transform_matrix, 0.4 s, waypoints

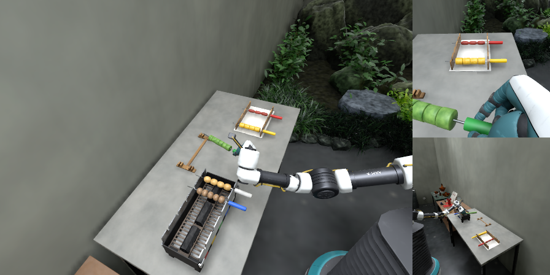R 606 -528 212, 38 -47 -80, -78 -63 0, 5, tips 15 32 124, 15 60 126, 6 44 68, -10 40 60, -20 37 56. Base. Camera 800 192 1030, -5 -72 -69, -99 14 -6
matrix: 0.499 -0.777 0.384 0.606 -0.620 -0.629 -0.469 -0.528 0.606 -0.004 -0.796 0.212; gripper: 0.005; thumb: 0.015 0.032 0.124; index: 0.015 0.060 0.126; middle: 0.006 0.044 0.068; ring: -0.010 0.040 0.060; little: -0.020 0.037 0.056
base: 0.000 0.000 0.000

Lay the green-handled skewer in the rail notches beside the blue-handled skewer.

matrix: 0.498 -0.777 0.386 0.606 -0.618 -0.630 -0.470 -0.528 0.608 -0.004 -0.794 0.213; gripper: 0.000; thumb: 0.016 0.041 0.122; index: 0.017 0.051 0.123; little: -0.019 0.037 0.056
base: -0.010 0.067 0.201
